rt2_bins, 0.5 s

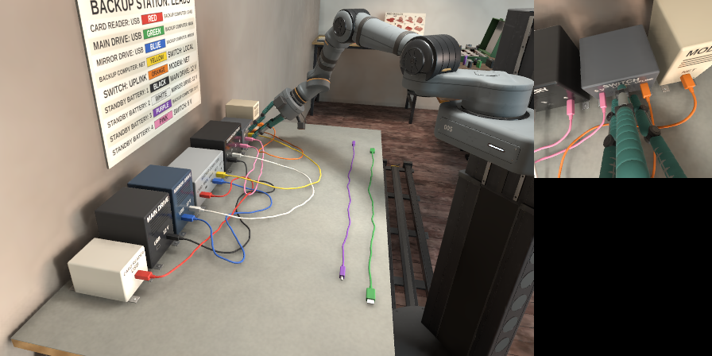R 400 -661 52, 61 -43 -67, -23 -90 37, 25. Base. Camera 900 618 552, -35 -82 -45, -92 39 1

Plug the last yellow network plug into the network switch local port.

0 101 145 155 128 128 122 202 128 128 128
